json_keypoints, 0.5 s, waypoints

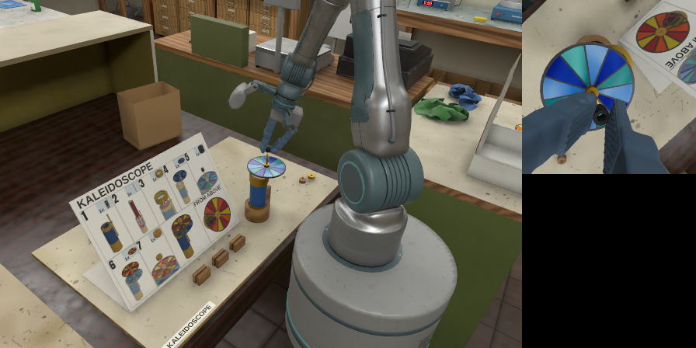R 439 -131 245, 21 18 -96, 74 61 28, 14. Camera -224 640 849, 54 -62 -57, -73 -68 5
{"arm": {"points": [414.6, -153.2, 360.2, 427.0, -141.4, 240.2, 451.9, -120.8, 249.6]}}

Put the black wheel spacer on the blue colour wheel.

{"arm": {"points": [414.6, -151.3, 358.4, 428.8, -138.0, 239.1, 450.1, -120.3, 247.1]}}
